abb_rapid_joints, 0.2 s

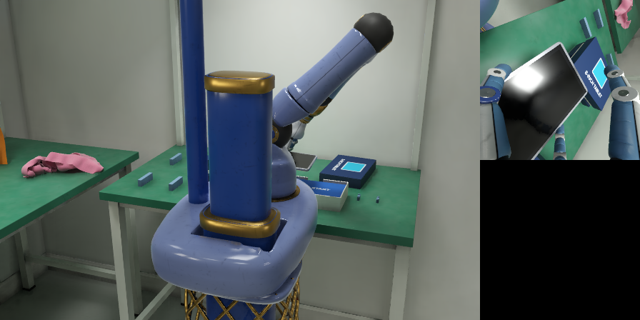R joints 76 45 75 137 -7 30 -29, 370 87 955, 4 63 -78, 87 36 34, 142, tips 0 -87 143, 71 41 147, -67 38 146. Torso joints 554. Base. Camera -1147 -365 1463, 89 33 -32, 34 -94 -1
MoveAbsJ [75.9,44.5,74.7,137.1,-7.1,30.4,-29.0], vmax, fine, tool0;
g_MoveTo 142.1;
Set_thumb [0.0,-86.6,143.2];
Set_index [71.4,41.1,147.0];
Set_middle [-67.3,38.4,146.2];
Set_torso [554.5];
Set_base [0.0,0.0,0.0];

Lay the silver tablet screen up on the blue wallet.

MoveAbsJ [79.3,48.1,69.2,134.4,-11.0,33.6,-33.9], vmax, fine, tool0;
g_MoveTo 133.3;
Set_thumb [0.0,-78.2,146.5];
Set_index [71.4,41.0,147.0];
Set_middle [-56.2,25.1,149.7];
Set_base [0.1,-0.2,0.0];
